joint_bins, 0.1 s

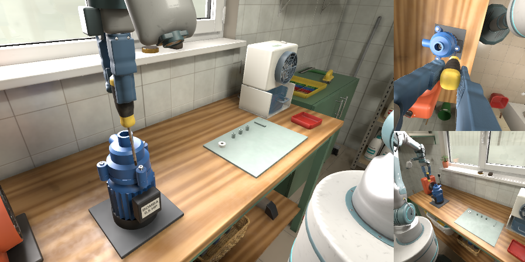R joints -62 17 92 0 70 -44, 275 467 385, 1 0 -100, -96 -29 0, 28. Torso joints 271. Base. Camera -127 487 539, 81 -31 -50, -35 -94 3

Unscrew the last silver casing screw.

127 132 122 128 130 170 1 128 128 128 128
